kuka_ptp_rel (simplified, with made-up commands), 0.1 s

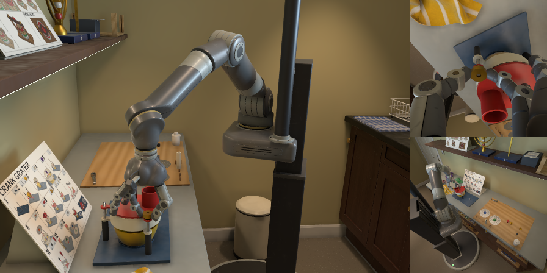R joints -79 50 -11 73 -16 75 54, 270 615 152, 3 -10 -99, 99 -11 4, 23, tips 0 -24 175, 30 95 176, 0 22 178, -30 95 176. Torso joints 790. Base. Camera -135 1534 672, 24 -93 -28, -96 -26 3

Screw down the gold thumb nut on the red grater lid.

PTP_REL {A1 1.22, A2 -0.02, A3 2.15, A4 -0.25, A5 -2.14, A6 0.23, A7 -8.37}
GRIP(23.8)
SET_thumb({thumb_x 0.0, thumb_y -2.0, thumb_z 0.0})
SET_middle({middle_x 0.0, middle_y 3.1, middle_z 0.0})
